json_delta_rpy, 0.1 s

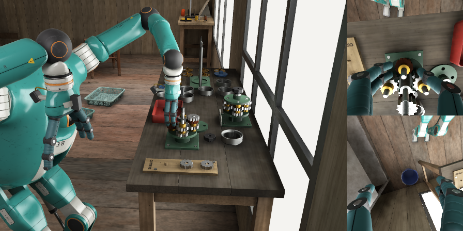R 387 -299 248, 1 1 -100, 0 100 1, 126, tips 0 -75 146, 12 74 147, -12 74 147. L 452 244 97, 0 0 -100, -14 99 0, 50, tips 0 34 145, 12 -33 147, -12 -33 146. Base. Camera 841 -865 633, -30 86 -41, 94 33 1

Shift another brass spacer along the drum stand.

{"left": {"grip": 0.39, "thumb": {"thumb_x": 0.0, "thumb_y": -1.8, "thumb_z": 0.0}, "index": {"index_x": 0.0, "index_y": 2.1, "index_z": 0.0}, "middle": {"middle_x": 0.0, "middle_y": 1.5, "middle_z": 0.0}}}
